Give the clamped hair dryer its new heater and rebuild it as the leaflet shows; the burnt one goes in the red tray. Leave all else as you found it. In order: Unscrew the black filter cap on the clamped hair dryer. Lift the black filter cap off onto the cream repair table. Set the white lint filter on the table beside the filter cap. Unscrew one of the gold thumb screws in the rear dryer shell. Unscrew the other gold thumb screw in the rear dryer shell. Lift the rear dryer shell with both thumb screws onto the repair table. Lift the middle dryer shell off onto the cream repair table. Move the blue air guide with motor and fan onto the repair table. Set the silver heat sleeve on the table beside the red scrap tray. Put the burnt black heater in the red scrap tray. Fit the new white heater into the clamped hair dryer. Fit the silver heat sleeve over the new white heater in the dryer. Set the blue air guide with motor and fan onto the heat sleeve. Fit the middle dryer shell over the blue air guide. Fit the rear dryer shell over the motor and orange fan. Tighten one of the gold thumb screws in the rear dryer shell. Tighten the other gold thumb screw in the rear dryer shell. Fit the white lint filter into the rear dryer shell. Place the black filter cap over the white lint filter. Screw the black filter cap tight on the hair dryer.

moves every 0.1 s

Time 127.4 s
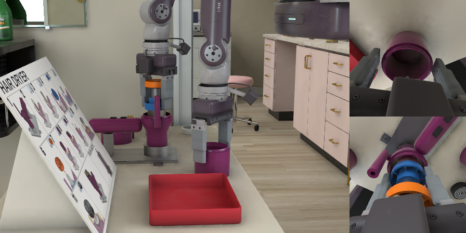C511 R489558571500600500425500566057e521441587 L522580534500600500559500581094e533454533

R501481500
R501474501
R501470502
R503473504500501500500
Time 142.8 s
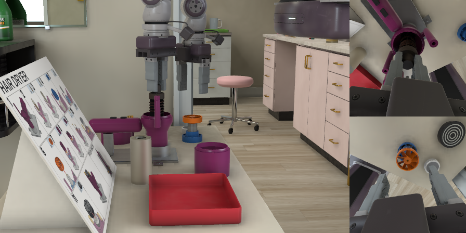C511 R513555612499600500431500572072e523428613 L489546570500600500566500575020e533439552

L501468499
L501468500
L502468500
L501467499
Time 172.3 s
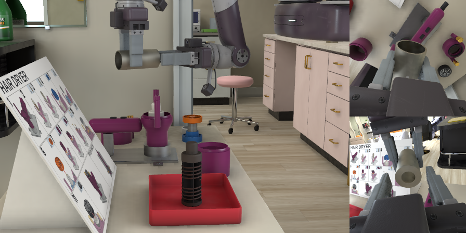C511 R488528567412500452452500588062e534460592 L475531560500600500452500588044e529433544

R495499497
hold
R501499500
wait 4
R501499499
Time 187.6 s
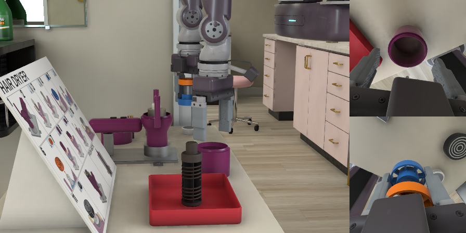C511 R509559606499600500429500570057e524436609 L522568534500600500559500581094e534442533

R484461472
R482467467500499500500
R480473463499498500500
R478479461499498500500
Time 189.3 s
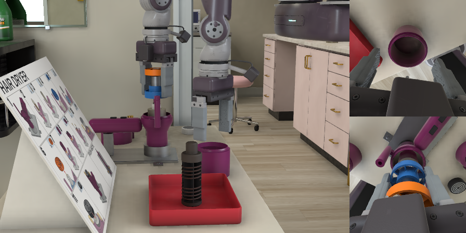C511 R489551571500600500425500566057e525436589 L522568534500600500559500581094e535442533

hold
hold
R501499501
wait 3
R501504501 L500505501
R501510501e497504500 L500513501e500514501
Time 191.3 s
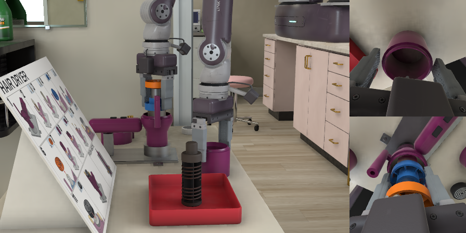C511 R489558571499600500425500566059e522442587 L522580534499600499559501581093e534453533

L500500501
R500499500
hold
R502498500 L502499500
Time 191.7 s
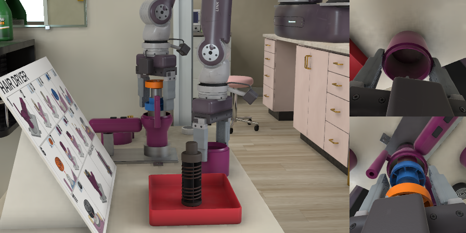C511 R489559571500600500425500566072e522442587 L522580534500600499559501581079e534454533

L502499500500500500490
hold
hold
hold
R501490501500500500522
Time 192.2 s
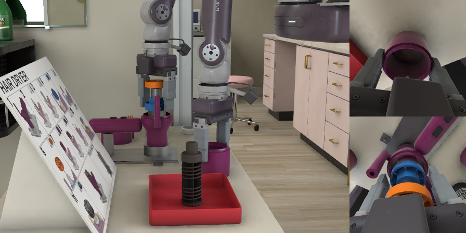C511 R489559571500600500425500566072e522442587 L522580534500600500559501581079e534453533

R501479501
R501468500
R501462500 L501498501
R501462501500501500500 L501489501
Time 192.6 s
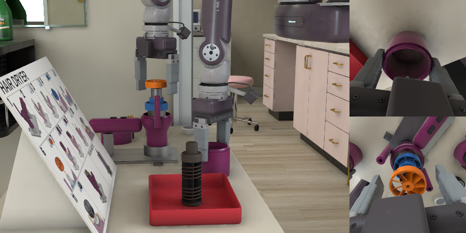C511 R489546571499600500425500566094e526432589 L522580534500600500559501581079e534453533

R500468502500503500500 L500478501500501500500
R495477510500507500500 L499466502
R488486519500512499500 L497456504500501500500
R480494530500514499500 L494450508500502500500
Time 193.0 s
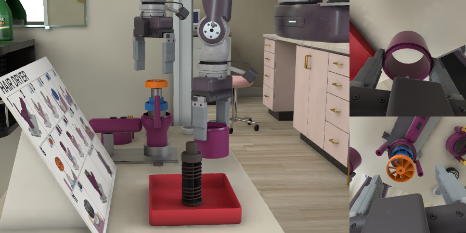C511 R486536575500600500432500574094e528425594 L521565535499600500560501580079e538440534

R473501538500514500500 L491449512500502499500
R471508542500514500500 L487450517500502499500
R471513542500514501500 L483453521
R473519540501514501500 L479457525500501499500
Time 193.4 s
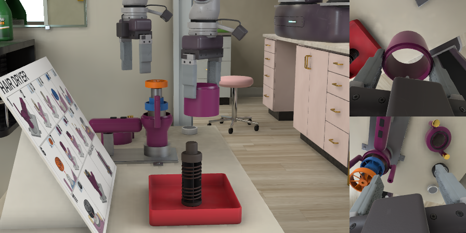C511 R473539592500600499450501587094e520431604 L515544542499600500562501578079e546424536

R475525538501514501500 L476461528500502499500
R477532534500514501500 L473466532
R480537529500514501500 L471471535500501500500
R485541522501515501500 L469478537500502500500
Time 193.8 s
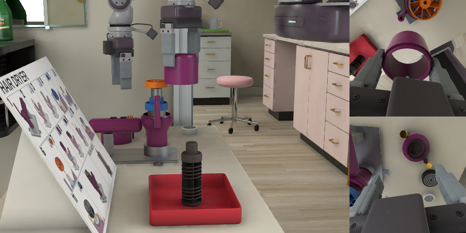C511 R463552607500600499470501595094e512446612 L503529555500600499564501577079e547419542

R491540514501514501500 L468485536501502500500
R496532507501514501500 L473495530
R499522502500513501500 L481504523501501501500
R501510499500508501500 L490513512
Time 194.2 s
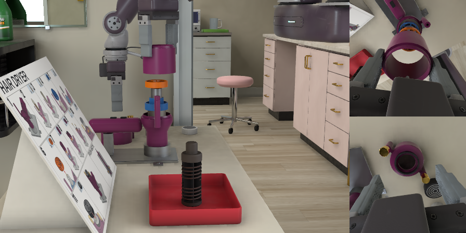C511 R460566611500600500489500599094e509459614 L491526568501600499565500576079e540425548

R502502499 L497520504501501501500
L501521500
L501518499
L501510499
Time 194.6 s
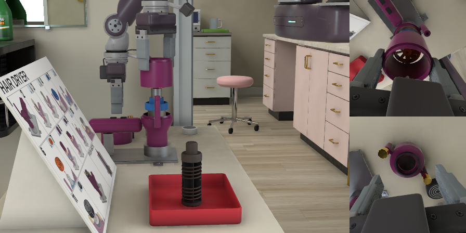C511 R460568611500600500494500600094e509460614 L489535570500600500566500575079e537430550

L501503499
hold
hold
hold
hold
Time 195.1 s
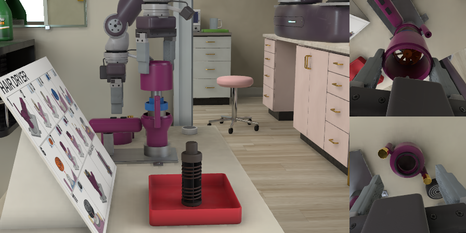C511 R460568611500600500493500600094e509460614 L489536570500600500566500575079e537431550

R501499499
hold
R501498499
hold
R501499499
hold
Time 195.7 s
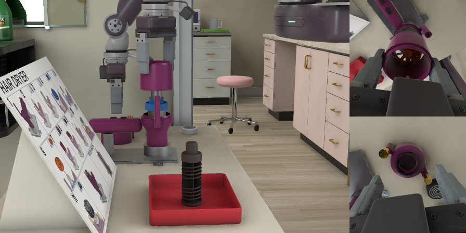C511 R460568611500600500493500600094e509460614 L489536570500600500566500575079e537431550

R501503499 L501503499
R501508500 L501510499
R501515500 L501517500
R501522500 L500522500
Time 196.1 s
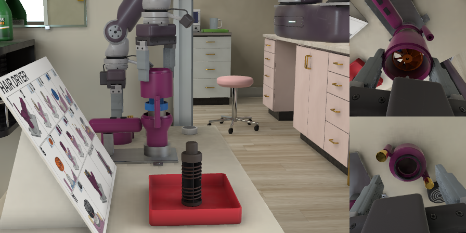C511 R460572611500600500493500600094e508463614 L489541570500600500566500575079e535434551

R501526499 L501523499
R501527499 L502522499
R501523500 L501518500
R501516500 L501513500
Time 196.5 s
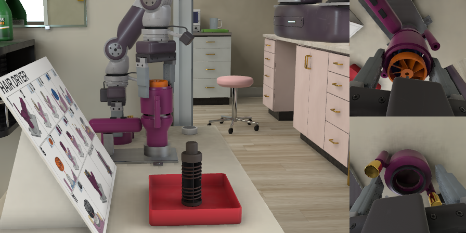C511 R460584611500600500493500600094e508475614 L489552570500600500566500575079e532441552

R501508500 L501509499
R501503499 L501507499
L501505499
L502503500500500500500
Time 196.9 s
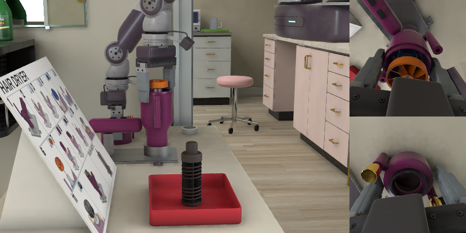C511 R460586611500600500493500600094e508478614 L489554570499600500566501575079e531443552

R501499500
hold
hold
R501499500500500500479 L501502499500500500515
L501501499
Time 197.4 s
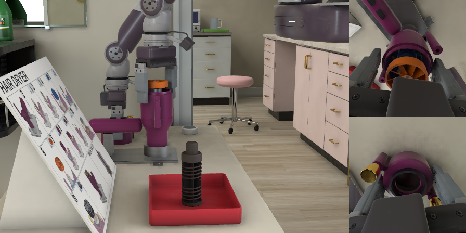C511 R460586611500600500493500600079e508478614 L489554570500600500566501575094e531443553

hold
hold
hold
hold
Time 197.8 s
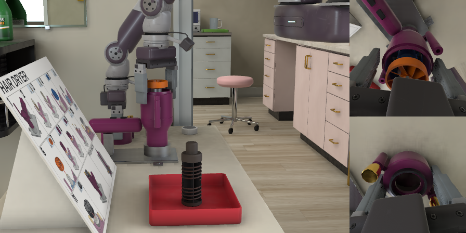C511 R460586611500600500493500600079e508477614 L489554570500600500566501575094e531443553

R501499499500500500490
hold
hold
hold
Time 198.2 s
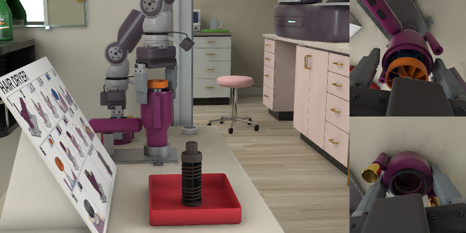C511 R460586611500600500493500600079e508478614 L489554570500600500566501575094e531443553

L502489499
R501497500 L502478499
R502489500500498500500 L501465500
R501478499500495500500 L501455499
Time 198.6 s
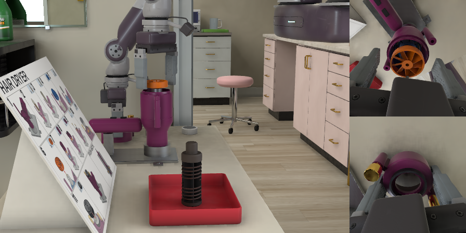C511 R460583611499600500491500600079e508476614 L489543570499600500566501575094e534437551

R502464498500492500500 L503452492
R504454496500489500500 L505455484
R505449493500488500500 L508460472
R508447490501487499500 L510467460
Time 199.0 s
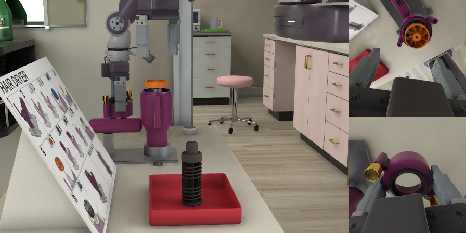C511 R461563609499600500475500597079e509457613 L492524561499600500566501575094e541422545

R510448486501487499500 L512476454
R513449482500488499500 L513481451
R516453478500488499500 L514487449
R519456474500487499500 L514490448
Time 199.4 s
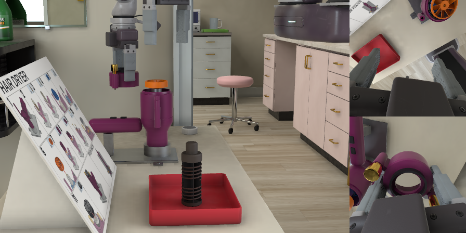C511 R467542601499600500457499590079e516438609 L497517540499600501566500575094e548413534

R523462469500487499500 L514492448
R526468464500487500500 L514494447
R529476460500487500500 L513497449
R531484458499487499500 L512498454
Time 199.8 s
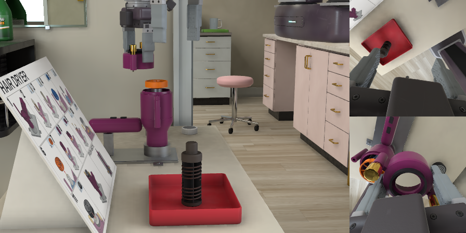C511 R479530585499600500440499580079e526425601 L503515518499600501566500575094e553410523

R530494459499488499500 L509499465
R526503463500488499500 L506500478
R519511475500489499500 L504500490
R511516487499491500500 L502499497
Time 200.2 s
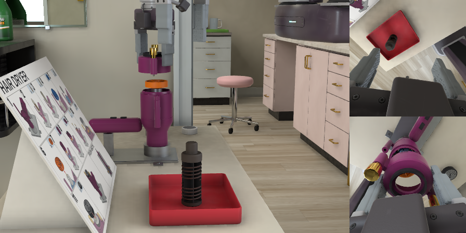C511 R488533571500600501427499568079e531423593 L505515509499600500566500575094e555409519

R505518495499495500500
R502516499
R501510500
hold
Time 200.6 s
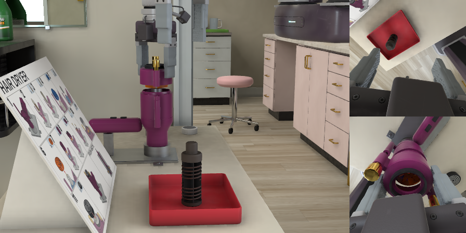C511 R489539570500600500425500566079e529427590 L505515509500600500566500575094e555409519

hold
hold
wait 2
R501499502 L501500502
hold
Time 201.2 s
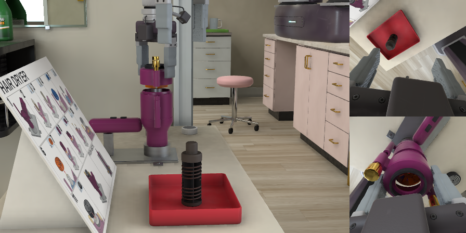C511 R489539570500600500425500566079e529427591 L505515509499600500566500575094e555409519

hold
hold
R501504501
R501509502
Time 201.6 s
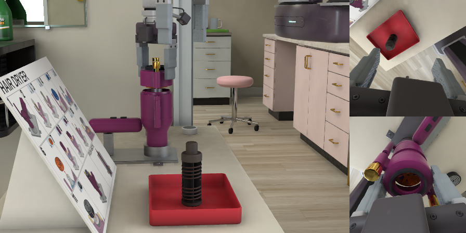C511 R489540571500600500425500566079e528428590 L505515509499600500566500575094e555409519

R501510502
R501509501
R501508500
R501506500
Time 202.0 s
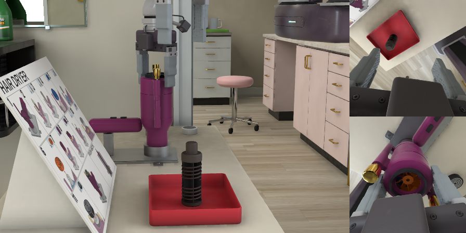C511 R489545571500600500425500566079e527431590 L505515509499600500566500575094e555409519

R501503501
hold
hold
R501501501500500500515
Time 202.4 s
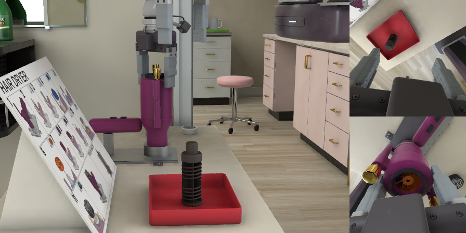C511 R489545571500600499425500566079e527431590 L505515509499600500566500575094e555410519

hold
R501500501
L501498501
hold
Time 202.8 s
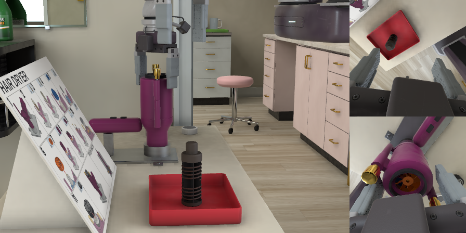C511 R489545571500600499425500566094e527432590 L505515509499600500566500575094e555409519

hold
hold
hold
R501490501
R501479501
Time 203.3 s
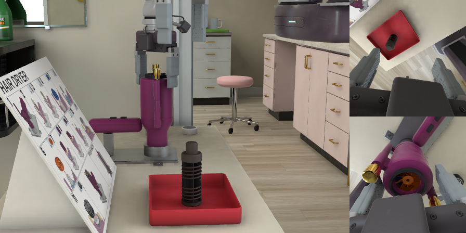C511 R489545571500600500425500566094e527430590 L505515509500600500566500575094e555409519

R501469501
R502465501
R502471503500503500500
R504482508501506500500 L501499502500499500500
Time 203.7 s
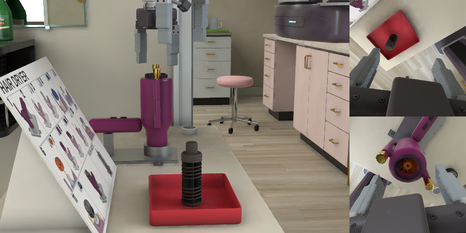C511 R489531571499600499426500567094e532422593 L505515509500600500566500575094e555409519

R507492520500510500500 L499500510500492500500
R512498532500513499500 L496501520500485500500
R515503542500514499500 L494502534500483500500
R517507548500514500500 L492503545500482500500
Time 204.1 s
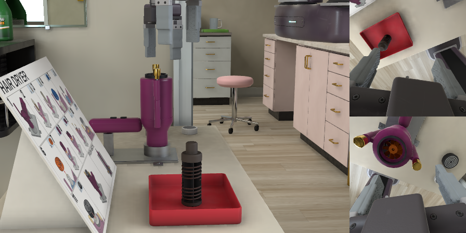C511 R493529584500600499440500580094e534417600 L503516518500600500551500586094e553410523

R518511550500514500500 L491504551500482500500
R518514549501514500500 L490505552500482500500
R518518548501515500500e491502524 L490506552501482501500e493506513
R517522546501514500500 L490506552501482501500
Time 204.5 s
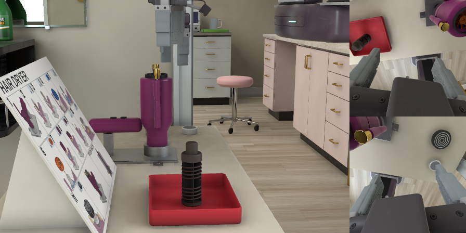C511 R501535605500600499459501591094e533416611 L498518540500600499525501597094e549413533

R517526544501514500500 L490506553501482500500
R516530542501514500500 L490507553501482500500
R514535538501515500500 L489508553501482501500
R512539533501515500500 L490509551501482501500
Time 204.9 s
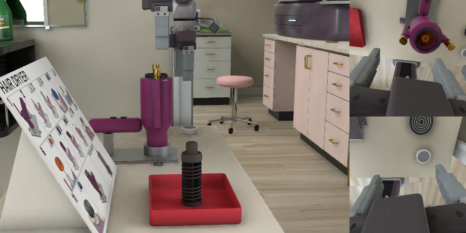C511 R507549624500600499480500598094e526424623 L493522563500600498497502600094e543420545

R511543528501514500500 L491510548501482501500
R510546523501514501500 L491511544501482501500
R507546516500514501500 L494512531502482500500
R504543510500514500500 L497511517502479500500
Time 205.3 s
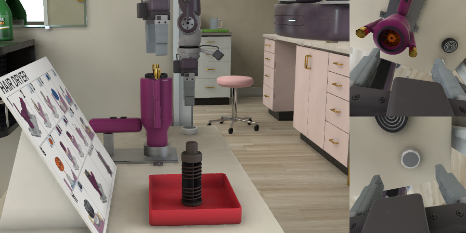C511 R511569634500600500501500600094e519442632 L489527581501600499470502595094e538429555

R503534504500514500500 L499506507501467501500
R501521500501513501500 L500501501501456501500
R501510499501508501500 L501499499501450501500
L501498499500448500500
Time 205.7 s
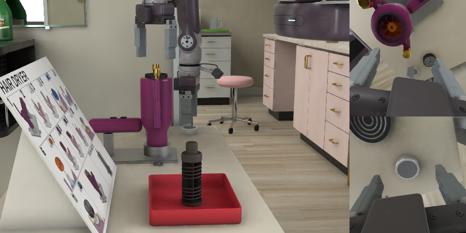C511 R512580635500600500519500598094e516452634 L488529583500600500420501560094e538430557

L501499499500448500500
L501499499500448500500
L501499499501448500500
L501499499501449501500
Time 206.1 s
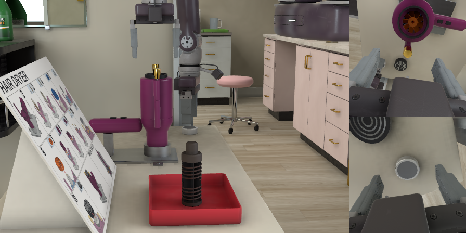C511 R511580635500600500519500598094e516452634 L488529584501600500400501494094e537430556

L501499499500449500500
L502499500500452500500
L501499499500471500500
L501499499500490500500
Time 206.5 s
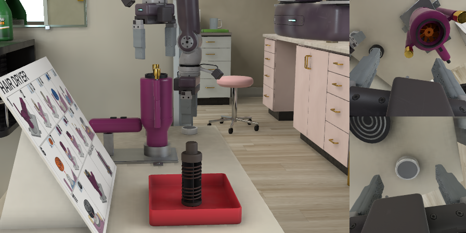C511 R511580635500600500519500598094e516452634 L488529584501600500431501428094e537430556

hold
hold
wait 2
R501499499 L502499498
R501499498 L502499497
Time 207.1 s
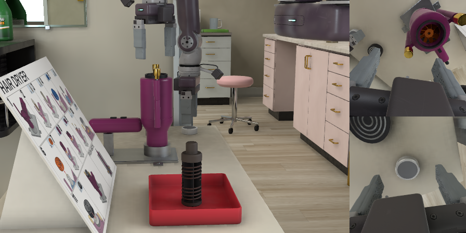C511 R511580635500600500519500598094e516452634 L489529583501600500432501427094e538430556

hold
hold
hold
L501507499500499500460
L501514499500499501460
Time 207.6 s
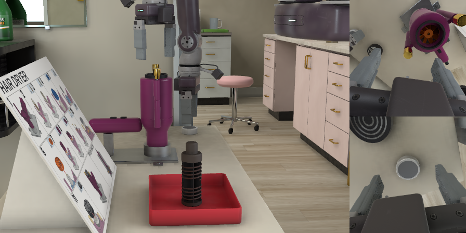C511 R512580635500600500519500598094e516452634 L489530583501600500432501427076e537431556

L501516499500500501460
L501513499500500500474
L501507499500500500500
L501502499
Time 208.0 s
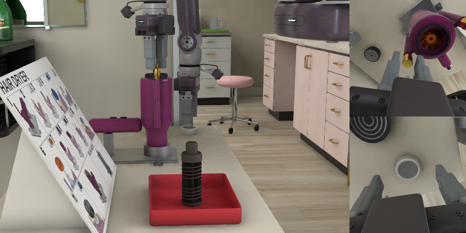C511 R511580635500600500519500598094e516452634 L488536583500600500432500427028e536434557

hold
hold
hold
hold
L501499499500500500472
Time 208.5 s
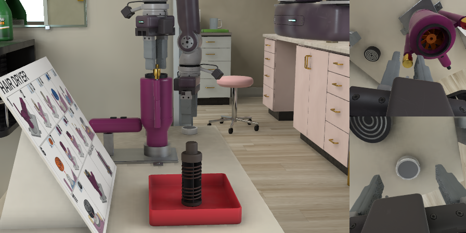C511 R511580635500600500519500598094e516452634 L489536583500600500432500427028e536434557

hold
hold
hold
L501499499500512500500
